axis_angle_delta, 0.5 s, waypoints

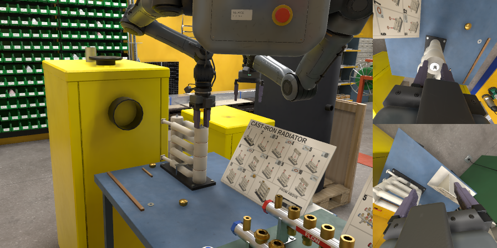R 535 6 347, 0 0 -100, 0 -100 0, 94. L 344 184 264, 0 0 -100, -67 75 0, 35. Base. Camera -940 15 608, 95 17 -26, 18 -98 3

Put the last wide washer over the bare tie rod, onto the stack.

right position: 0.0 0.0 0.0
left position: -5.3 4.3 -0.5; rotation: -0.01 -0.01 1.00 12.8; gripper: 4.0
base: 0.0 0.0 0.0
